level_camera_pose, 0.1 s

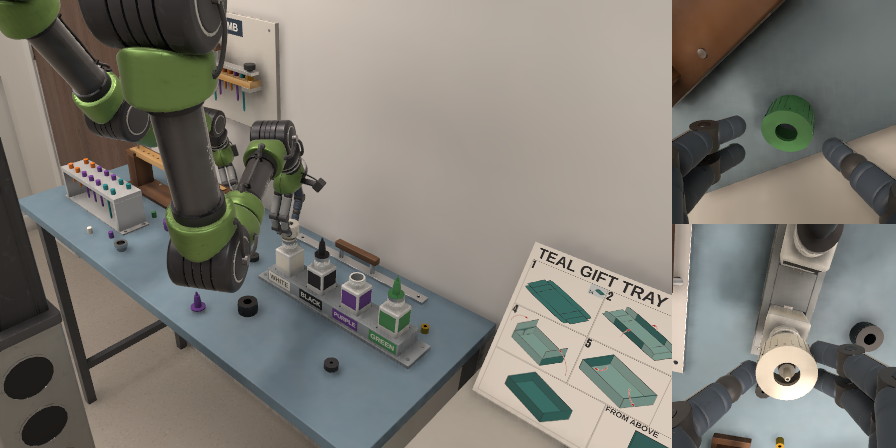R -86 641 1096, -1 100 -2, -38 -2 -93, 36, tips 0 -26 145, 12 27 147, -12 26 147. L -268 755 1464, 27 95 -14, -9 17 98, 57, tips 0 38 146, 12 -36 147, -12 -36 147. Base. Camera 804, 1 50 86, 100 -3 0
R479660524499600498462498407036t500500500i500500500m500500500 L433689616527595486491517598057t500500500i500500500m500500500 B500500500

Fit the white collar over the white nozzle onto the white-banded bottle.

R479665524498600498462498407021t500506499i500496499m500494499
